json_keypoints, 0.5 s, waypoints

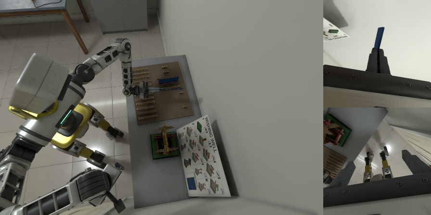R 450 -143 449, 0 0 -100, -10 -100 0, 110. L 376 427 188, 91 35 23, -42 78 46, 3. Base. Camera 584 -62 1123, -13 38 -92, 91 42 4
{"right": {"points": [449.6, -142.8, 569.1, 456.2, -78.6, 448.9, 443.8, -208.0, 449.4]}, "left": {"points": [267.2, 384.7, 160.3, 371.3, 435.7, 193.4, 380.8, 418.0, 182.8]}, "base": [0.0, 0.0, 0.000]}

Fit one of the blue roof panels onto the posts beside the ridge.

{"right": {"points": [449.6, -142.9, 569.1, 456.2, -78.6, 448.9, 443.8, -208.1, 449.3]}, "left": {"points": [290.5, 343.6, 169.8, 395.9, 343.5, 228.1, 402.8, 333.3, 212.1]}, "base": [-0.3, 0.0, 0.000]}
